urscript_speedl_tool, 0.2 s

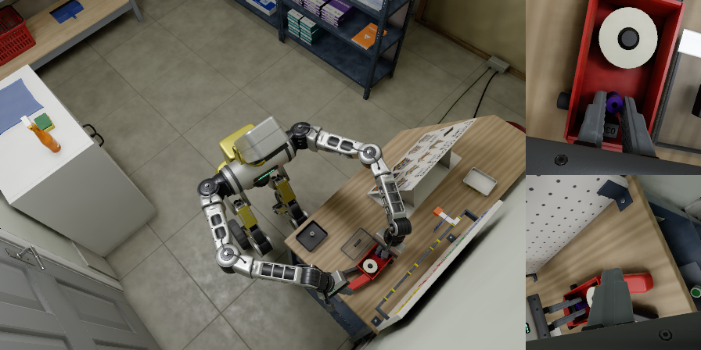R 166 1424 258, 66 74 -8, -70 58 -42, 0. L 316 1516 417, -19 97 -18, -70 0 72, 17. Base. Camera 1544, -9 88 46, 99 10 0

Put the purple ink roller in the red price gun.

speedl(in_tool([0.000, 0.000, 0.000, 0.00, 0.00, 0.00]), a=5) # right
rq_move(255) # right
speedl(in_tool([0.000, 0.000, 0.000, 0.00, 0.00, 0.00]), a=5) # left
rq_move(172) # left
set_base([0.000, 0.000, 0.00])
